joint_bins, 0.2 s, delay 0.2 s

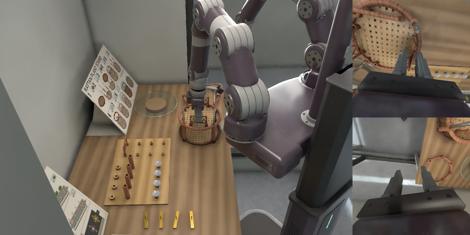R joints 5 28 24 96 0 31 18, 453 -225 248, 0 0 -100, 39 92 0, 46. L joints -18 37 32 98 0 13 63, 395 80 148, 0 0 -100, -71 71 0, 24. Torso joints 813. Base. Camera -406 760 1010, 63 -45 -63, -61 -79 -5

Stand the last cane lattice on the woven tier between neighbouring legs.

128 129 128 127 128 128 128 125 143 118 120 129 127 145 89 64 128 128 128 128
